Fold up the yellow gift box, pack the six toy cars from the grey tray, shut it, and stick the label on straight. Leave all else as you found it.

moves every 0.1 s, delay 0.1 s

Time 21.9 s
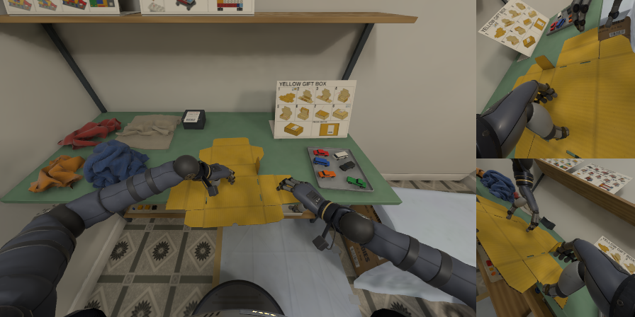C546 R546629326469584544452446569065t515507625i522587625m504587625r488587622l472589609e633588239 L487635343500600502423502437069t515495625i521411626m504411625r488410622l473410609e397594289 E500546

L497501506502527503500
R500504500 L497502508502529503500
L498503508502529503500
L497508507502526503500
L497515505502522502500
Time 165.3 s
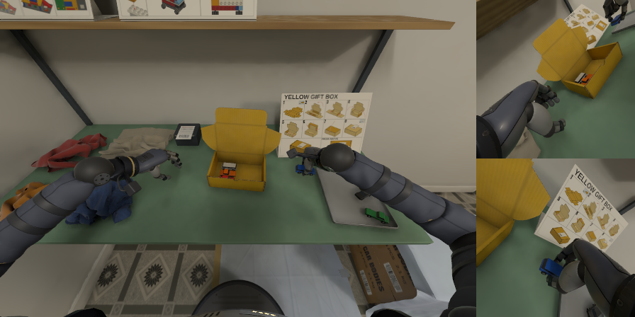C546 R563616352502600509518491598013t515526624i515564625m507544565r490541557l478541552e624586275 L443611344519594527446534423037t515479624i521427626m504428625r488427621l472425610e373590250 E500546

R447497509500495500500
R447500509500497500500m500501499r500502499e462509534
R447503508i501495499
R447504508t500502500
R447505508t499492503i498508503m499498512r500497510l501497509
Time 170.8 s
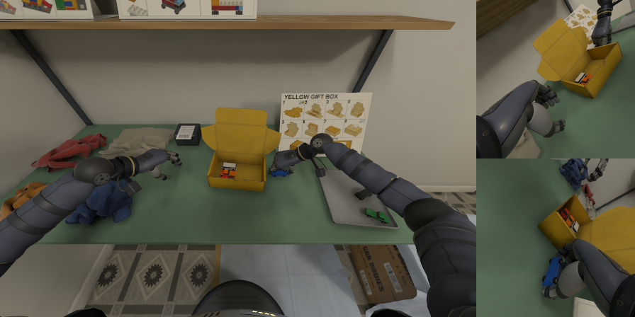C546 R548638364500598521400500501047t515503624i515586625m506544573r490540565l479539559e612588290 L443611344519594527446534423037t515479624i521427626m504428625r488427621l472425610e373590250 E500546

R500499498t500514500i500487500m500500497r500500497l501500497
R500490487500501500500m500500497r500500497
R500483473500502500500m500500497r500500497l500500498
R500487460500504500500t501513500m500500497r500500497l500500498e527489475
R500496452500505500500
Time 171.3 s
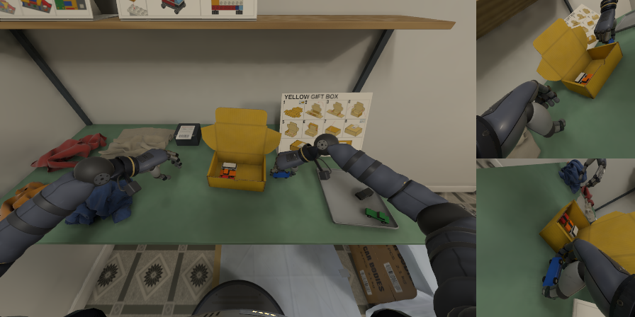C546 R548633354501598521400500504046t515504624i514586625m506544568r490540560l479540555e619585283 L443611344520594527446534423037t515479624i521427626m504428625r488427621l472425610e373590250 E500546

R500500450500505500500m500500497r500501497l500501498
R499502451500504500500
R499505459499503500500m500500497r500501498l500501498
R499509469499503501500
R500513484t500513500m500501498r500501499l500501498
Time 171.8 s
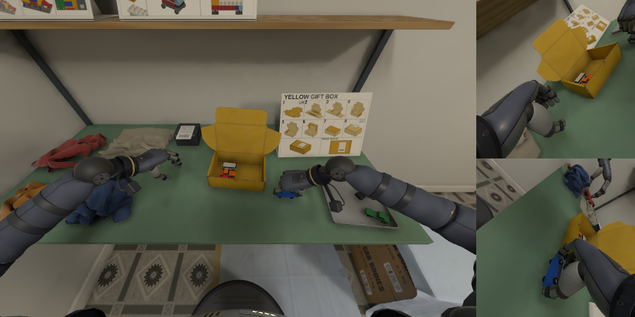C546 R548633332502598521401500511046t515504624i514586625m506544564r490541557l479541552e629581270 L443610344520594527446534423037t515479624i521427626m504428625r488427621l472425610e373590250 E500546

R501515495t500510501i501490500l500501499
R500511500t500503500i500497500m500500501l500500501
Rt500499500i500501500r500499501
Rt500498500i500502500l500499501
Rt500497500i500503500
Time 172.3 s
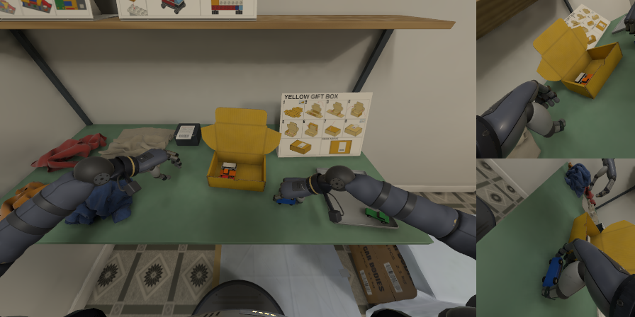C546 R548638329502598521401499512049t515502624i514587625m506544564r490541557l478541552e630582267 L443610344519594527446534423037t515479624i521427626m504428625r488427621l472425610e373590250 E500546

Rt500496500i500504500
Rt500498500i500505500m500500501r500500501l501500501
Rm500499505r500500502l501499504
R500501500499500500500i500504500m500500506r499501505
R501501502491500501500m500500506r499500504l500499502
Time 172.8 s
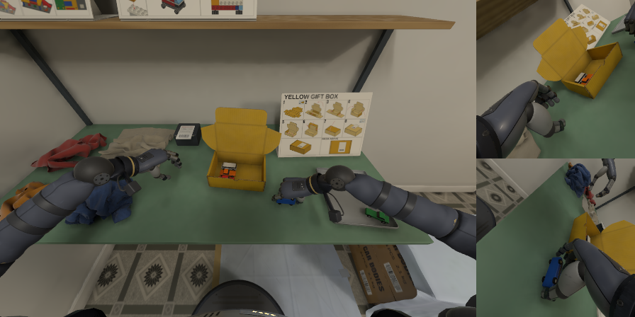C546 R548638330502598520401499512054t515499624i514593626m506543567r491541559l479540555e630582267 L443610344519594527446534423037t515479624i521427626m504428625r488427621l472425610e373590250 E500546

R501501504481500502500m500500505r500500504l500500502
R501501505477500502500r500500502
R500501505477500503500i501500500m500500502r500500502l500500502
R500501504477500503500r500500502l500500502
R500501504477500503500
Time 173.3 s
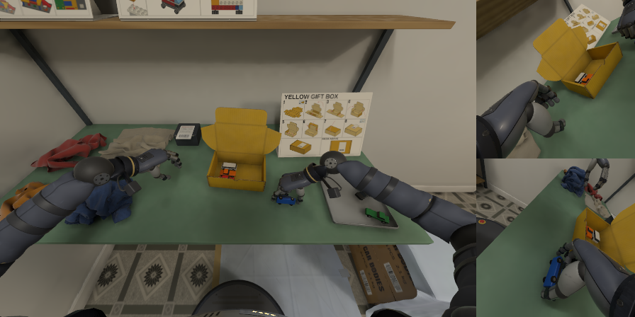C546 R548638330498599486401499512056t515499624i515595626m506544574r490541564l478539558e624585275 L443610344519594527446534423037t515479624i521427626m504428625r488427621l472425610e373590250 E500546

R500502504476500502500
R501503504476500502500l501500501e479504524
R501503504477499503500
R501503504478500503500
R500503504477500502500
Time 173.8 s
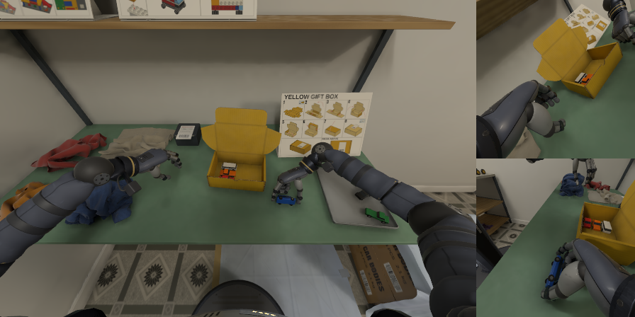C546 R548638331493583445401499511056t515499624i515595626m506544574r490541566l479539560e613588287 L443611344519594527446534423037t515479624i521427626m504428625r488427621l472425610e373590250 E500546

R500503503478500502500
R500503502487500501500
R500502500496500500500
hold
hold
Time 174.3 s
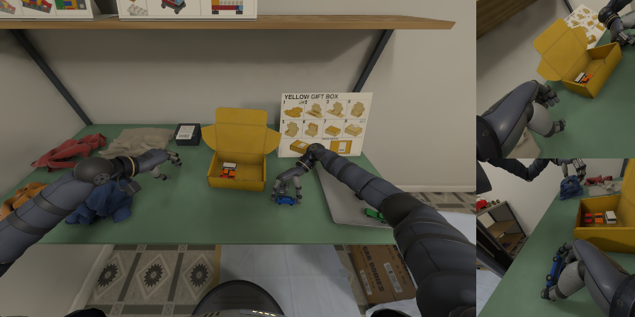C546 R548638331491567426401500512056t515499624i515595626m506544574r490541566l479539560e604591294 L443611344519594527446534423037t515479624i521427626m504428625r488427621l472425610e373590250 E500546

R500501500500500500500
hold
R500502501
R501503500
R501503500t500508500i500492500
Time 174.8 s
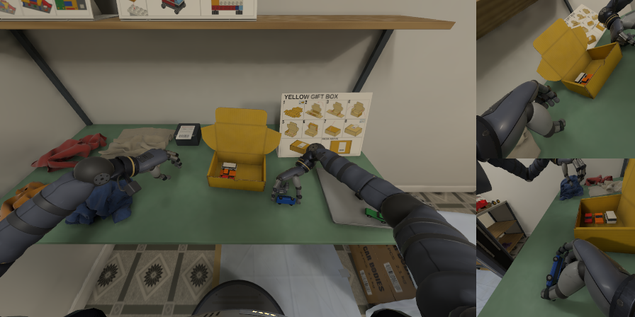C546 R548638331491567426401500512056t515499624i515595626m506544574r490541566l479539560e603591295 L443611344519594527446534423037t515479624i521427626m504428625r488427621l472425610e373590250 E500546

R501503500t500512500i500488500
Rt500512500i500489500
Rt500501500i499500500
Rt500505500i500495500m500500499r500500499l500500499
Rt500510500i500489500m500500497r500500497l500500497
R500494500506500499500t500512500i501487500
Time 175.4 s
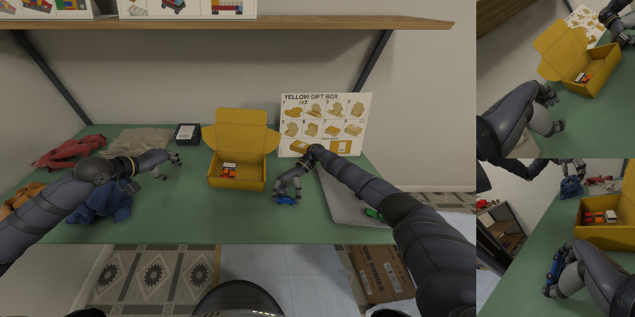C546 R548638331491567426401500512046t515505624i515589625m506544573r490541565l479539559e603591295 L443611344519594527446534423037t515479624i521427626m504428625r488427621l472425610e373590250 E500546

R500481499516500498500t500515500i501486500m500500497r500500497l501500497
R500472499524500497500m500500497r500500497l501501498
R500474500526500497500m500500497l501501498
R501479503527500497500i501486500m500500497r500500497l500500498e526482483
R501482505526500497500e523483483
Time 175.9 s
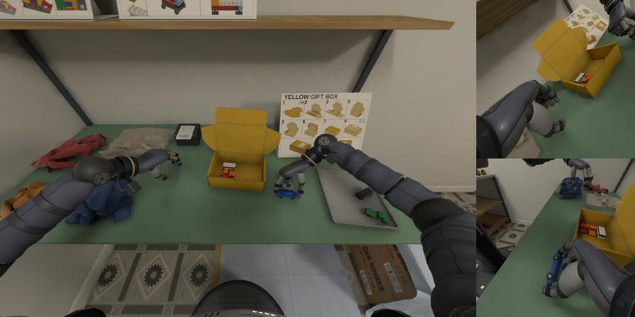C546 R548629332495589454401500511045t514506625i515588625m506544568r490541561l479540555e614586289 L443610344520594527446534423037t515479624i521427626m504428625r488427621l472425610e373590250 E500546

R500483505526500497500m500500497r500501497l500500498e521485482
R500484505526500498500
R500485505526500498500t502514500m500500497r500501498l500501498
R500487505526500497500
R498488507527501497500m500501498r499501498
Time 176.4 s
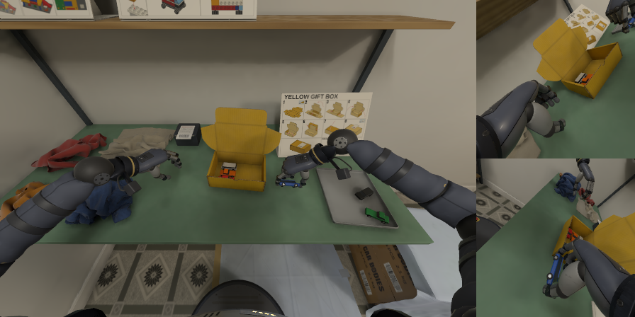C546 R549619338501600507401500511045t515506625i515588626m506544564r490541557l479541552e626577277 L443610344520594527446534423037t515479624i521427626m504428625r488427621l472425610e373590250 E500546

R494489509527500497500
R486491513525500497500t500514499r499501499l500501499
R475495520523500497500
R465500526521500498500
R460503529518500498500
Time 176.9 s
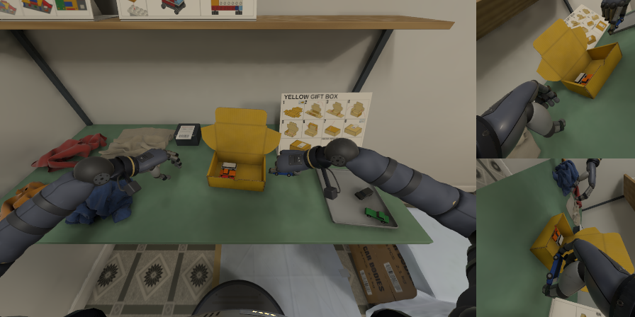C546 R541614347506588546401500512045t515506624i515588626m506545563r490542556l478542551e627578276 L443610344519594527446534423037t515479624i521427626m504428625r488427621l472425610e373590250 E500546

R459504530517500498500
R458504530517500498500
R458505530517500498500
R459505531517500498500
R468505524513500498500
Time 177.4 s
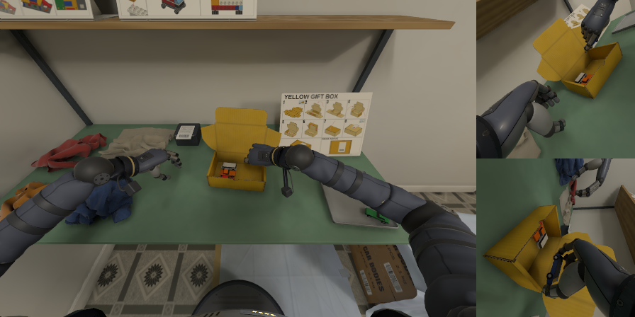C546 R519615364508570571401500512045t515506624i515588626m506545563r490542556l478542551e610590290 L443610344519594527446534423037t515479624i521427626m504428625r488427621l472425610e373590250 E500546

R484504512
R497503503502500500500
hold
hold
R501519505
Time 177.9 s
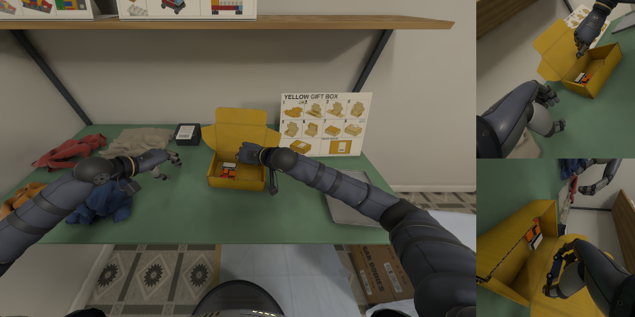C546 R513615369509563577401500511045t515506624i515588626m506545563r490542556l478542551e602595294 L443610344519594527446534423037t515479624i521427626m504428625r488427621l472425610e373590250 E500546

R501537509
R501543509
R501539506
R500531502
R500523500
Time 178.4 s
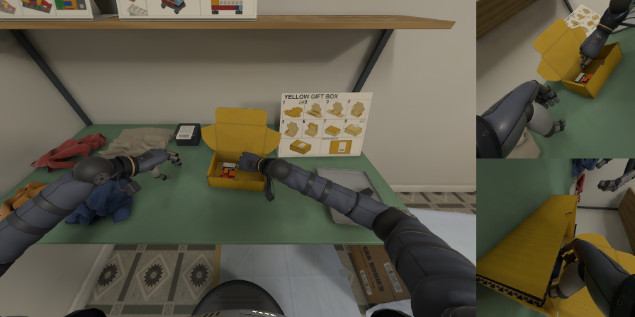C546 R513634372509563577401500511045t515506624i515588626m506545563r490542556l478542551e599601290 L443610344519594527446534423037t515479624i521427626m504428625r488427621l472425610e373590250 E500546

R500517500
R500513500t500510500i500489500
R500508500t500503500i500496500
Rt500499500i500501500
Rt500498500i500502500
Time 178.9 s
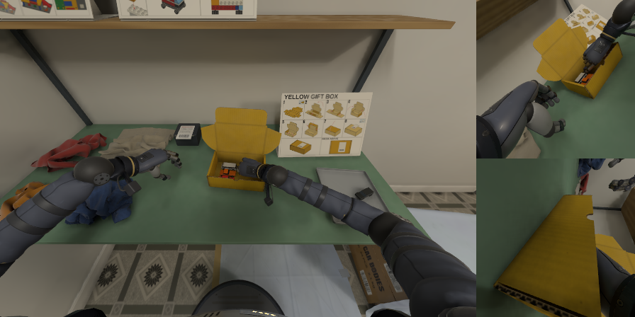C546 R513639372509563577401500511048t515505624i515589625m506545563r490542556l478542551e598604289 L443610344519594527446534423037t515479624i521427626m504428625r488427621l472425610e373590250 E500546

Rt500497500i500503500
Rt500497500i500504500
hold
Rt500498500i500501500m500500502r500499501l500499501
R500499500m500499503r500499502
R500490500m500499504r500498503l500500502
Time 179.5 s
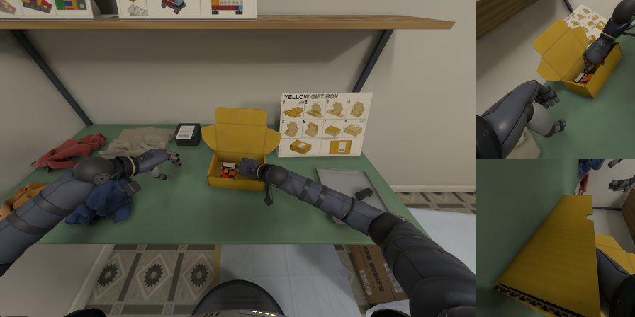C546 R513639372509563577401500511053t515501624i515593625m506545563r490542556l478542551e598604289 L443610344519594527446534423037t515479624i521427626m504428625r488427621l472425610e373590250 E500546

R500477499499500500500t500496500i500504500m500499506r500499505l501499503
R501461496492500501500t500494500i500505500m500500506r500499505
R504450492484500502500m500500506l501498504
R517453486481500502500t500498500i500502500m500500504
R532465481482500502500r500500502l501499503
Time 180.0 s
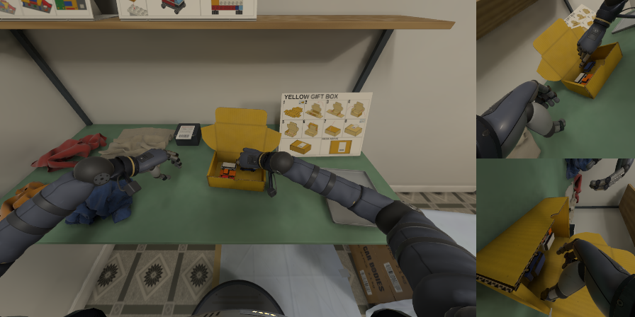C546 R514624370508571570401500512060t515496624i515598625m506544572r490540562l478540555e601594294 L443610344519594527446534423037t515479624i521427626m504428625r488427621l472425610e373590250 E500546

R546480480485500502500r500500502l500500502
R553492480488500502500r500500502
R555498480490500501500r500500502l500500502
R555500481491499501500
R556502482493496500500
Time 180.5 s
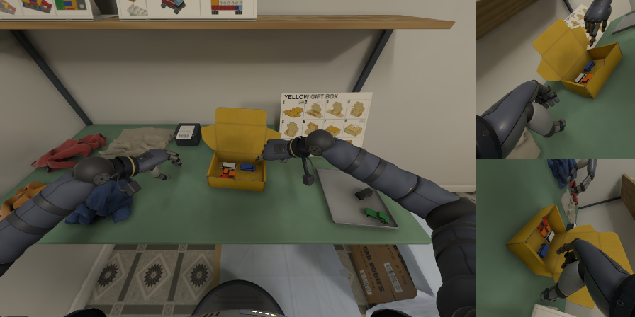C546 R537614359506586550401500512061t515496624i515598625m506543574r490540565l478539559e619581285 L443610344520594527446534423037t515479624i521427626m504428625r488427621l472425610e373590250 E500546

R557505484494494500500
R558507486496492500500
R558508488497491500500e519484468
R558509489498490500500e515485472
R558509489498490500500
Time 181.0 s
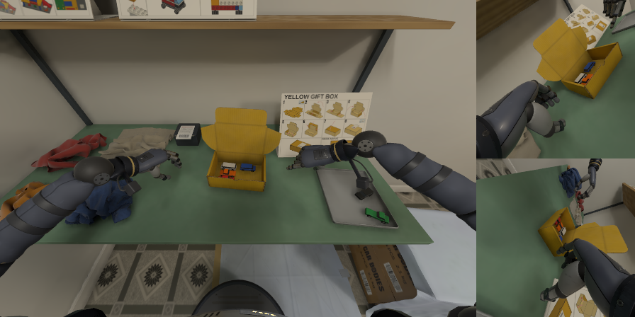C546 R566615351500590543400500500060t515496624i515598625m506543574r490540566l478539560e633572267 L443610344520594527446534423037t515479624i521427626m504428625r488427621l472425610e373590250 E500546

R557509489498489499500
R557508489499489499500
R557508489499490499500
R557509488498490499500
R557509488498489499500
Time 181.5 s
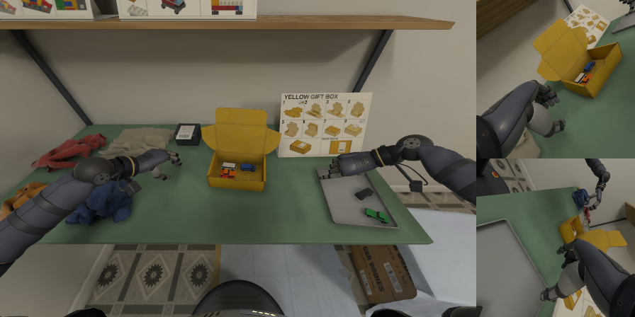C546 R597619345492591540402500480060t515496624i515598625m506543574r490540566l478539560e637568257 L443611344520594527446534423037t515479624i521427626m504428625r488427621l472425610e373590250 E500546

R557509489498489499500
R557509490498489499500
R552508490498490499500e495503514
R532506494499494499500
R511503498
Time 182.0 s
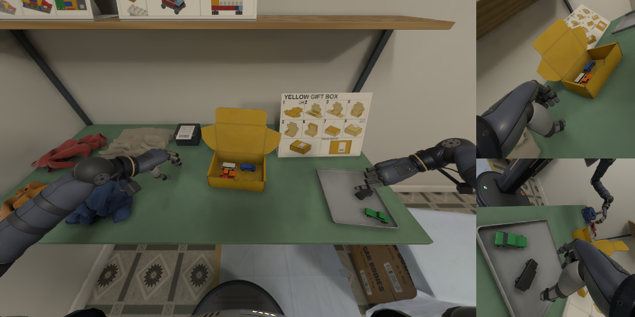C546 R627623338484592535408499462060t515496624i515598625m506543574r490540566l478539560e636569260 L443611344519594527446534423037t515479624i521427626m504428625r488427621l472425610e373590250 E500546

hold
hold
R500516500t500501500i500499500
R501530500t500505501i500495501r500500499l500500499
R501532500499501500500t500502500i500498500r501500500l501500500
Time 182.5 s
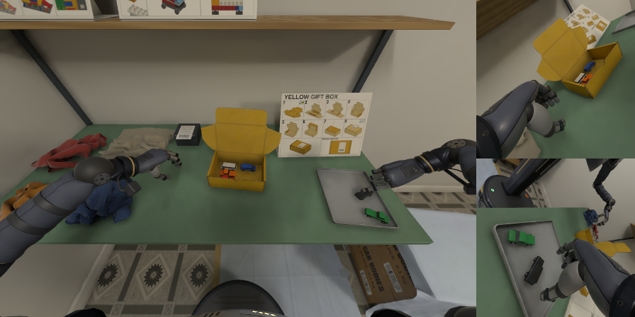C546 R630625338485592535408500460060t515496624i515598625m506543574r490540566l478539560e636570261 L443611344520594527446534423037t515479624i521427626m504428625r488427621l472425610e373590250 E500546

R501525501t500504501i500497501
R500519500t500498500i500502500r500500501
R500515500t500499500i500501500
R500509500t500498499i500501499
hold
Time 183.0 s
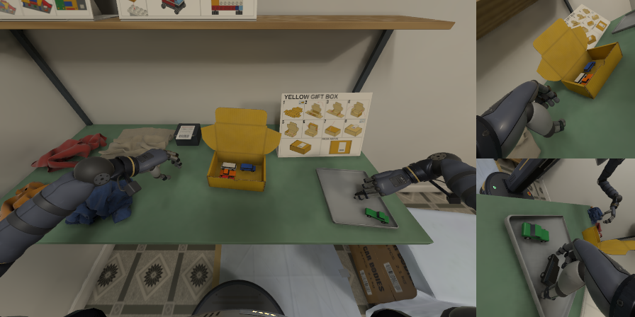C546 R630638338485593534408499461057t515498625i515596626m506543574r490540566l479539560e634575264 L443611344519594527446534423037t515479624i521427626m504428625r488427621l472425610e373590250 E500546

hold
Rt500504500i500497500
Rt500512500i500488500
Rt500513500i500488500
Rt500512500i500489500
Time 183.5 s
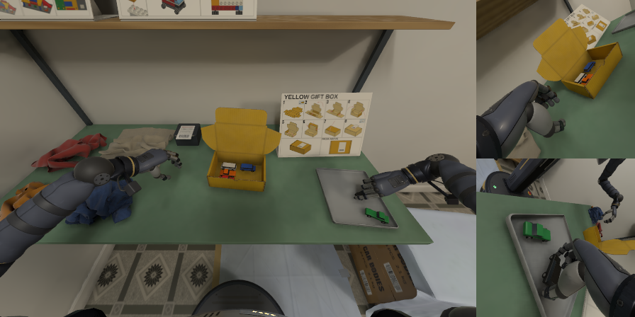C546 R630638338485593534408500461046t515505624i515588625m506543574r490540566l479539560e633575264 L443611344519594527446534423037t515479624i521427626m504428625r488427621l472425610e373590250 E500546

Rt500502500i500499500r500500499
Rt500506501i500494501m500500498r500501498l500501498
Rt500511500i501489500m500500497r500500497l500500497
Rt500511500m500500497r500500497
R499497500i501488500m500500497r500500497l501500497
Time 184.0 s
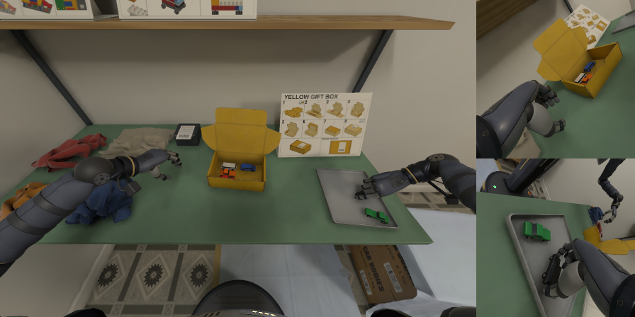C546 R630638338485593534408500461045t515506625i515588626m506543571r490540564l479539557e633575264 L443611344519594527446534423037t515479624i521427626m504428625r488427621l472425610e373590250 E500546

R499478500t501512500m500500497r500500497
R495458501m500500497r500500497l501501498
R480456503500504500500m500500497r500500497l500500498
R463467507500507500500
R452482509500509500500m500500497r500501497l500500498e505489490
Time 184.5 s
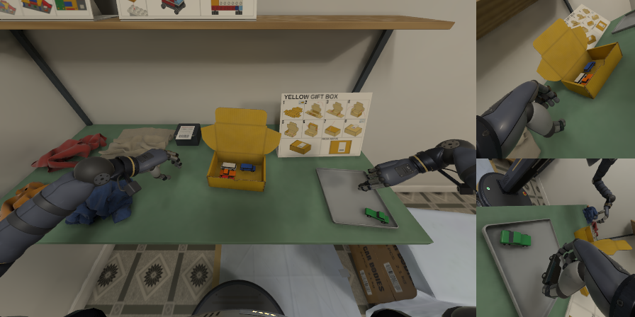C546 R624623339487593535407500464045t515506625i515588626m506544567r490540560l479540554e636570260 L443611344519594527446534423037t515479624i521427626m504428625r488427621l472425610e373590250 E500546

R446491511500510501500e503493495
R444496511500510501500
R443496511501510501500m500501498r499501499l500501499
R443496512501510501500
R444496511500510501500
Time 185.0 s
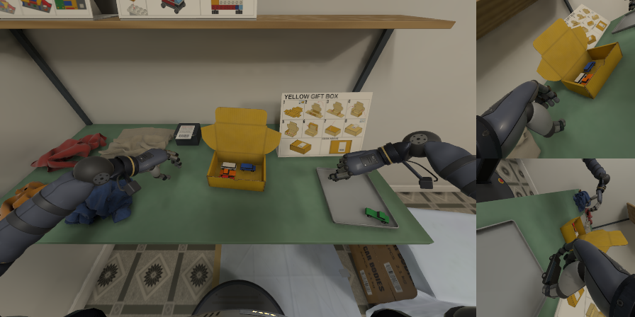C546 R595617345493593537402500482045t515506625i515588626m506544564r490541557l479540552e637567258 L443610344519594527446534423037t515479624i521427626m504428625r488427621l472425610e373590250 E500546

R444496512500510500500m500501499r500501499l500501499
R444496512500510500500
R443496511501510501500e489506524
R443496511501511501500e486507527
R444496510500510500500
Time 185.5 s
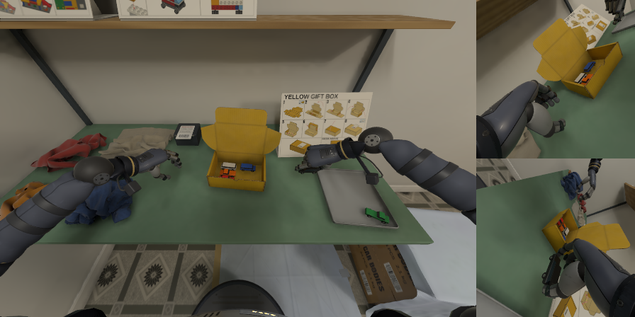C546 R566615351500593538400500500046t515506625i515588626m506545562r490542556l478542551e632572268 L443610344519594527446534423037t515479624i521427626m504428625r488427621l472425610e373590250 E500546

R444498510500508500500
R444500508500505501500
R443502507500503501500
R443504505
R444504505501501500500
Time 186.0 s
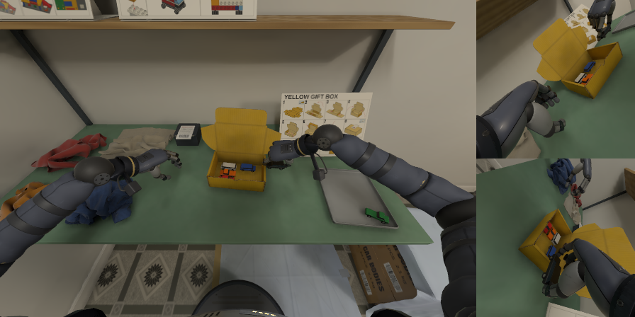C546 R532614356504593537401500511046t515506625i515588626m506545562r490542556l478542551e616580290 L443611344519594527446534423037t515479624i521427626m504428625r488427621l472425610e373590250 E500546

R444505504e464507530
R447504504
R467503502
R489502500
hold
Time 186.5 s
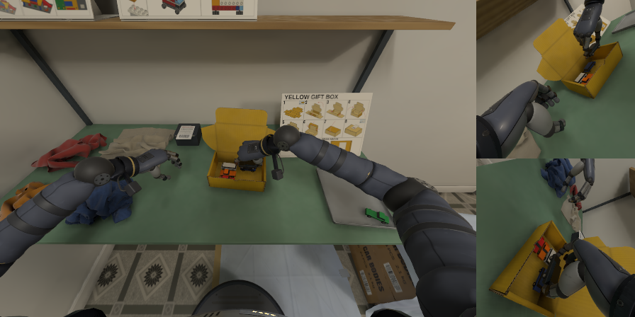C546 R512616357504593537401500512046t515506625i515588626m506545562r490542556l478542551e602582300 L443611344520594527446534423037t515479624i521427626m504428625r488427621l472425610e374590250 E500546

hold
hold
hold
R502517506
R504533512
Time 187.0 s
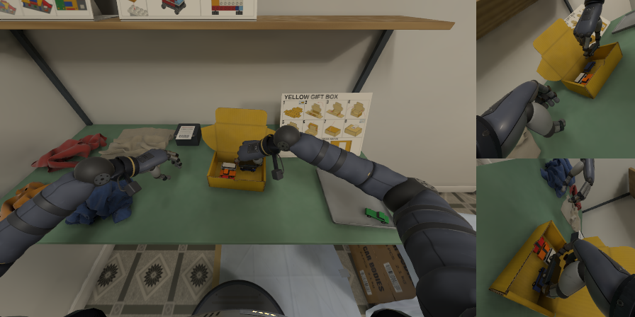C546 R512616358504593538401500512046t515506625i515588626m506545562r490542556l478542551e602583300 L443611344520594527446534423037t515479624i521427626m504428625r488427621l472425610e373590250 E500546

R504539512
R502535509
R501529504
R500523501
R500518500
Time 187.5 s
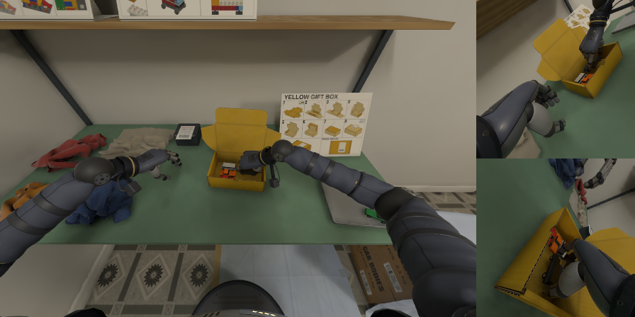C546 R513634362504593537401500512046t515506625i515588626m506545562r490542556l478542551e600589298 L443611344519594527446534423037t515479624i521427626m504428625r488427621l472425610e373590250 E500546

R501515500t500509500i500492500r500501500
R501509500t500503500i500497500
Rt500499500i500501500r500499500
Rt500498500i500502500r500499500
Rt500497500i500503500
hold
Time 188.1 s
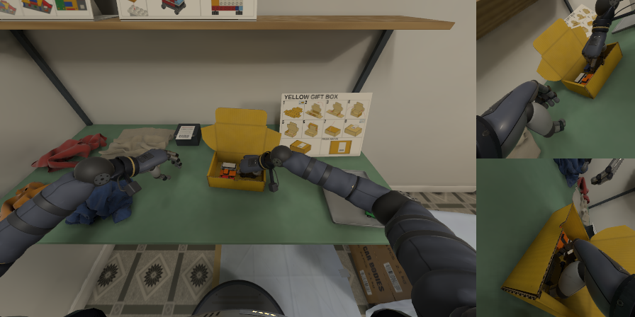C546 R513639363504593537401500512049t515504624i515590625m506545562r490542556l478541551e599592297 L443611344519594527446534423037t515479624i521427626m504428625r488427621l472425610e373590250 E500546

Rm500500501
Rt500499500i500501500m500499505r500498503l501498503
R500499500t500499500m500499506r500499506l500498505
R500490500m500500506r500499505l500499504
R500478499t500495500i500504500m500500506r500500503l500500502
R500464495t500494500i500506500m500499505r500500502l500500502
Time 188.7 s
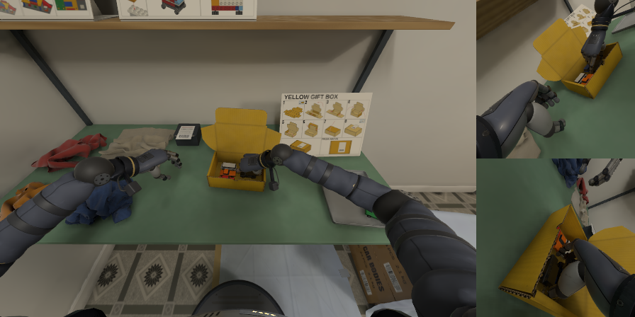C546 R513636362504593537401499512052t515501625i515592625m506545569r490540562l478540555e599591298 L443611344519594527446534423037t515479624i521427626m504428625r488427621l472425610e373590250 E500546

R503455491m500499504r500500502
R516457489r500500502
R531467489t500499500r500500502l501500502
R544481491r500500502e534482480
R552492493r500500502
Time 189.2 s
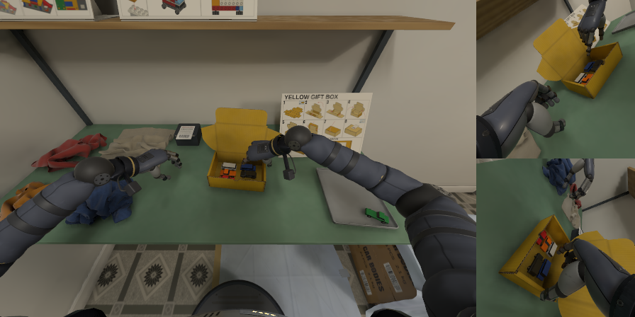C546 R525615357504593538401500512061t515495624i515598625m506544574r490540565l479539558e611581294 L443611344520594527446534423037t515479624i521427626m504428625r488427621l472425610e373590250 E500546

R554498493l500500501
R553500491499501500500
R553502488498502500500
R552503485497503500500
R551505482496504501500
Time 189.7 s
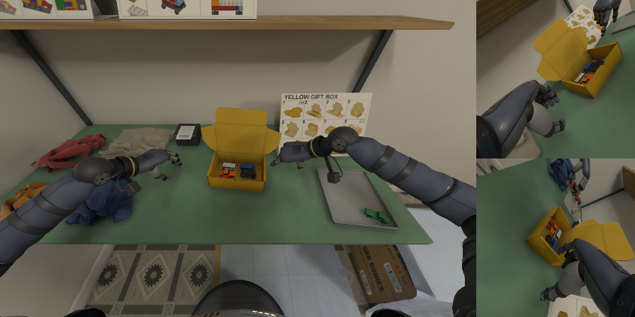C546 R551614352505593536401499514061t515495624i515598625m506544574r490540566l478539559e625576279 L443611344520594527446534423037t515479624i521427626m504428625r488427621l472425610e373590250 E500546

R549506479496505501500
R548508477496506501500
R548507477496506501500
R548507477495506501500
R548507477495506501500
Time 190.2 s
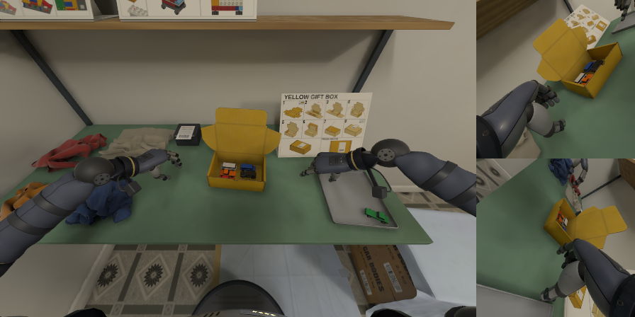C546 R580617339506596528403499525061t515495624i515598625m506544574r490540566l478539559e638564254 L443611344520594527446534423037t515479624i521427626m504428625r488427621l472425610e373590250 E500546

R549507477496506501500
R549507478496506501500
R549508477495506501500
R548508477495507501500
R548507477496507501500
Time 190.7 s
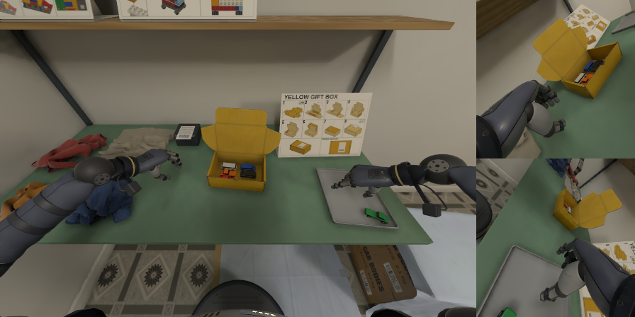C546 R603620328506598521406499535061t515495624i515598625m506544574r490540566l478539559e641553240 L443611344520594527446534423037t515479624i521427626m504428625r488427621l472425610e373590250 E500546

R548507477496506501500e499485481
R549507477496506501500
R545507479496505501500
R528505486497503501500
R510503495
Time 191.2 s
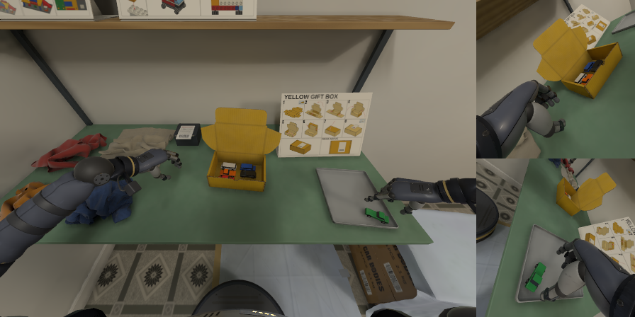C546 R628623316506599513411499545061t515495624i515598625m506544574r490540566l478539559e640544231 L443610344520594527446534423037t515479624i521427626m504428625r488427621l472425610e373590250 E500546

hold
hold
hold
hold
R499515500500503499500t500501500i500498500
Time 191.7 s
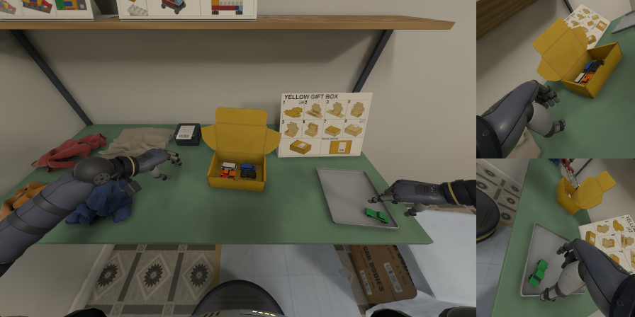C546 R629623316506599513411499545061t515495624i515598625m506544574r490540566l478539559e640544231 L443611344519594527446534423037t515479624i521427626m504428625r488427621l472425610e373590250 E500546

R498528501499505499500t500506501i500494501m500500499r500500499l500500499
R498530500499504500500t500501500i500499500m500500501r499500500l501500500
R500524500500502500500t500505501i500496501m500500499r500500499
R500519500t500500499i500501499m500500501r500500501l500500501
R500515500t500502500i500498500r501500500
